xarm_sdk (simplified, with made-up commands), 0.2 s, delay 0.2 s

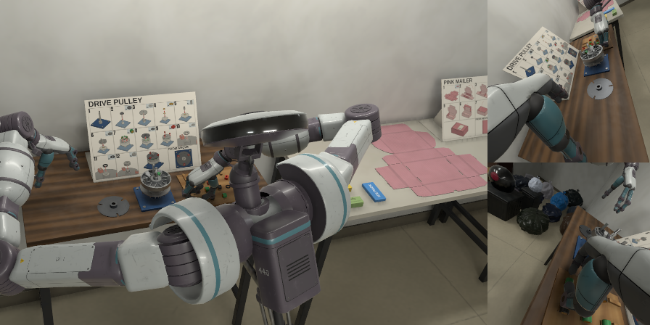R 564 -212 19, 2 2 -100, 34 94 2, 8, tips 24 38 133, 26 78 135, 9 54 93. L 784 217 152, 0 0 -100, -23 97 0, 119, tips 22 14 152, 30 -129 154, 5 -130 155. Camera -622 759 1326, 58 -57 -59, -62 -77 13
right.set_servo_cartesian([564.0, -211.9, 18.9, 178.8, 0.5, 159.8])
right.set_gripper_position(57)
right.move_thumb(24.2, 38.0, 133.0)
right.move_index(26.2, 78.4, 135.0)
right.move_middle(8.5, 54.4, 92.7)
left.set_servo_cartesian([783.6, 216.7, 152.1, 179.8, -0.1, -166.6])
left.set_gripper_position(850)
left.move_thumb(21.9, 13.9, 151.6)
left.move_index(30.4, -129.5, 153.7)
left.move_middle(5.3, -130.1, 154.8)

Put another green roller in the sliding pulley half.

right.set_servo_cartesian([564.0, -211.8, 19.1, 178.8, 0.5, 159.8])
right.set_gripper_position(1)
right.move_thumb(24.2, 42.5, 133.0)
right.move_index(27.3, 71.8, 135.1)
right.move_middle(8.5, 54.6, 92.2)
left.set_servo_cartesian([783.6, 216.6, 152.1, 179.8, -0.1, -166.6])
left.set_gripper_position(847)
left.move_thumb(21.8, 14.1, 151.8)
left.move_index(30.3, -129.1, 153.7)
left.move_middle(5.3, -130.0, 154.7)
